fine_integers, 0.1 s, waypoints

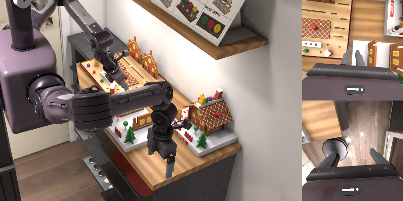R 361 -401 192, 0 0 -100, 0 -100 0, 110. L 494 150 120, 48 3 -88, 6 -100 0, 18. Base. Camera -181 -1216 1169, 42 69 -59, 88 -48 6
36067,-40085,19230,-31392,-6,-25,11000,49429,14995,12025,-30320,-995,-7711,1782,0,0,0

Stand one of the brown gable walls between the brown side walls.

36384,-40065,19099,-31407,0,18,11000,49743,15039,11821,-30333,-1002,-7662,1782,91,-7,5
